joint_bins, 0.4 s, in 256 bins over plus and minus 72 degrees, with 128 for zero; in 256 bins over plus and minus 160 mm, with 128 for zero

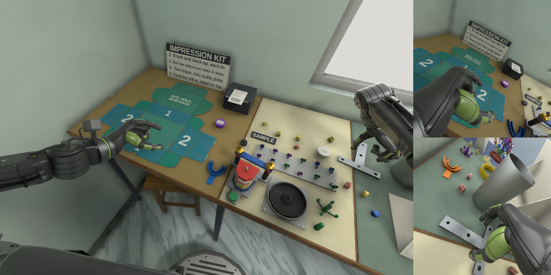R joints 67 37 -63 51 36 -108 119, 548 -470 45, -1 0 -100, -41 -91 1, 64, tips 15 6 125, 23 88 126, 6 84 125, -10 40 66, -21 39 60. L joints 16 88 -45 134 -5 -23 151, 418 219 137, 33 -79 -52, -92 -39 1, 41, tips 15 -9 125, 15 -85 125, 6 -44 75, -10 -40 66, -22 -39 60. Torso joints 444. Base. Camera 98 14 559, 63 11 -77, 17 -98 0

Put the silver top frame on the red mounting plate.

128 128 128 128 128 128 128 185 128 116 126 122 139 125 128 103 94 128 128 128 128 128 128 128 128 128 128 128 128 128 108 128 128 128 128 128 128 128 128 128 128 128 128 128 128 128 128 128 128 128
